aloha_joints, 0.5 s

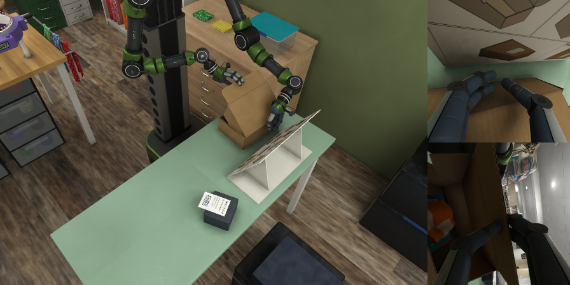R joints -54 -20 122 -29 -63 49, 444 35 228, 98 21 -4, 7 -10 99, 0, tips 0 -5 143, 12 10 147, -12 9 147. L joints -1 32 47 66 -82 74, 662 54 68, 11 -43 -90, -6 -90 42, 8, tips 0 13 145, 12 -12 147, -12 -12 146. Torso joints 699. Base. Camera 1198 -904 1204, -45 46 -77, 69 72 2
[-0.014, 0.557, 0.822, 1.159, -1.427, 1.283, 0.06, 0.000, 0.013, 0.145, 0.012, -0.012, 0.147, -0.012, -0.012, 0.146, -0.935, -0.346, 2.124, -0.510, -1.105, 0.849, 0.00, 0.000, -0.005, 0.143, 0.012, 0.010, 0.147, -0.012, 0.009, 0.147, 0.699, 0.000, 0.000, 0.000]

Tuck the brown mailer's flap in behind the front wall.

[-0.014, 0.557, 0.821, 1.159, -1.426, 1.283, 0.06, 0.000, 0.013, 0.145, 0.012, -0.012, 0.147, -0.012, -0.012, 0.146, -0.967, -0.370, 2.035, -0.681, -0.970, 0.965, 0.00, 0.000, 0.005, 0.138, 0.012, -0.007, 0.138, -0.012, -0.004, 0.140, 0.698, 0.000, 0.000, 0.000]
